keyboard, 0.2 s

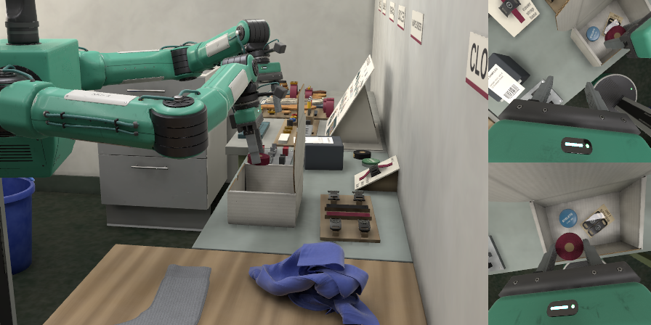R 32 395 1468, 21 98 -4, -17 0 -99, 53. L 58 316 1649, 17 94 -29, -86 -1 -52, 65. Base. Camera 513, 0 27 96, 100 0 0

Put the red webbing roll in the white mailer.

R> f6 w5 x4
